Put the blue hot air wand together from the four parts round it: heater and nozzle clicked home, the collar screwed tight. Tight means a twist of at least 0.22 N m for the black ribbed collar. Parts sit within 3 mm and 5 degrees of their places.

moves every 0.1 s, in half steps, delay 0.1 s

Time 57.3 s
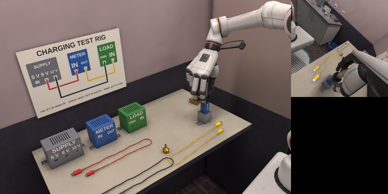C529 R553640496499600501438500422042t522535677i534598678m509599678r486557593l470555585e609550430

hold
hold
hold
Rt500506500i500495500m500496500
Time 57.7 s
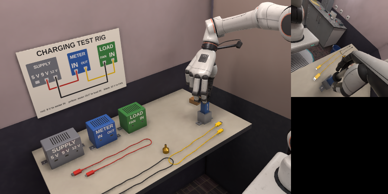C529 R553640496499600500443500418042t522535677i534598678m509599678r486557593l470555585e607552434

R502500498500502500500
R502500498500504500500t500505500i500495500m500496500
R502498498500506500500t499500500i500495500m500496500
R502498498500510500500t500499500i499500500m500496500
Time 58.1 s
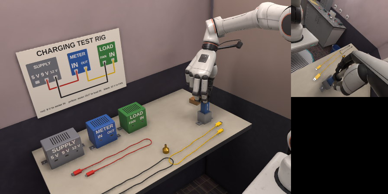C529 R553640496500600500441500419033t521539677i534593678m509594678r486557593l470555585e607551434

R500500498500518500500m500496500
R500500498500536500500m500495500
R502498498500554500500t501505499i500497500m500499500
R502498498502570500500t501514497i500493499m500497498r500501497l500501497
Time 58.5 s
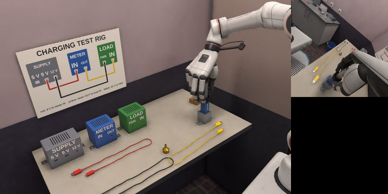C529 R553640496501600499426500433033t521538677i533593678m509590678r486557593l470555585e609550431

R500498498503582503500t502520495i499490498m500494497r500500496l501500496
R500498498503586503500t503521494i499490497m500491496r500500496l501501496
R501496496503584503500m500490497r500500496l501501496
R500496498504576501500t504520495i498490497r500500496l501501496
